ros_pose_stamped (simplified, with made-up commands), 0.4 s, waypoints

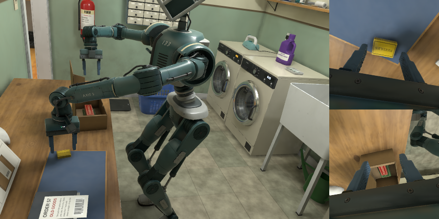R 408 -204 960, -1 33 -94, -100 -1 0, 60. L 572 282 846, 1 0 -100, 100 8 1, 66. Base. Camera 585 1139 1463, -38 -81 -45, -92 36 14
right_pose: {position: {x: 0.4083, y: -0.2037, z: 0.9601}, orientation: {x: -0.702, y: 0.692, z: 0.119, w: 0.116}}
right_gripper: {position: 0.0597}
left_pose: {position: {x: 0.5725, y: 0.2824, z: 0.8458}, orientation: {x: 0.679, y: 0.735, z: 0.003, w: 0.002}}
left_gripper: {position: 0.0655}
base: {forward: 0.0000, left: 0.0000, turn_left: 0.000}

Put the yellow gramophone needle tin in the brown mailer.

right_pose: {position: {x: 0.4083, y: -0.2038, z: 0.9600}, orientation: {x: -0.702, y: 0.692, z: 0.120, w: 0.116}}
left_pose: {position: {x: 0.5728, y: 0.2817, z: 0.8273}, orientation: {x: 0.679, y: 0.734, z: 0.004, w: 0.003}}
